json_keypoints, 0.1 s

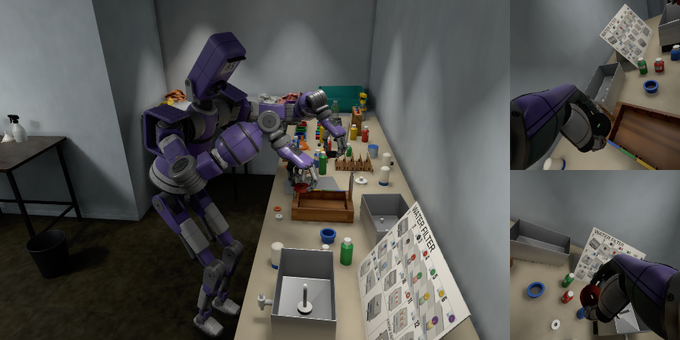R 601 -179 288, 1 0 -100, 100 0 1, 40, tips 15 19 124, 24 74 125, 6 75 125, -10 44 55. L 560 203 247, 0 0 -100, -97 26 0, 40, tips 15 -20 124, 23 -76 126, 7 -74 125, -10 -43 56. Base. Camera 1025 -1086 818, -50 75 -43, 85 53 -4
{"right": {"points": [600.0, -179.6, 407.9, 571.0, -179.2, 287.6, 631.3, -179.3, 288.2], "thumb": [15.0, 19.2, 124.1], "index": [23.8, 74.1, 125.1], "middle": [5.9, 74.9, 125.1], "ring": [-10.2, 43.6, 55.5]}, "left": {"points": [560.0, 203.5, 367.3, 530.7, 211.1, 247.4, 588.8, 195.8, 247.2], "thumb": [14.8, -19.8, 124.2], "index": [22.8, -75.7, 125.5], "middle": [6.8, -74.2, 125.1], "ring": [-10.1, -42.8, 56.2]}, "base": [0.0, 0.0, 0.000]}

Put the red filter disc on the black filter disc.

{"right": {"points": [600.4, -178.4, 408.1, 578.7, -178.2, 287.9, 624.2, -178.3, 288.3], "thumb": [15.9, 35.2, 120.7], "index": [23.0, 67.5, 124.1], "middle": [5.9, 65.8, 122.4], "ring": [-10.1, 43.6, 55.4]}, "left": {"points": [560.4, 204.6, 367.2, 538.3, 210.1, 247.2, 581.8, 198.6, 247.1], "thumb": [15.5, -36.1, 121.2], "index": [21.5, -66.5, 124.2], "middle": [6.9, -66.1, 123.0]}, "base": [1.3, -2.0, -0.003]}
